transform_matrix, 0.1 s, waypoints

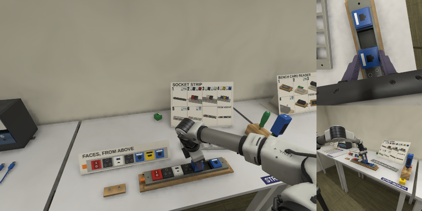R 638 -286 75, -1 -35 -94, -100 1 0, 43. Base. Camera 258 -19 645, 83 -18 -53, -21 -98 0
matrix: -0.009 -1.000 -0.008 0.638 -0.938 0.011 -0.346 -0.286 0.346 0.005 -0.938 0.075; gripper: 0.043
base: 0.000 0.000 0.000

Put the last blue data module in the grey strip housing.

matrix: -0.009 -1.000 -0.008 0.637 -0.938 0.011 -0.346 -0.286 0.346 0.005 -0.938 0.074; gripper: 0.033
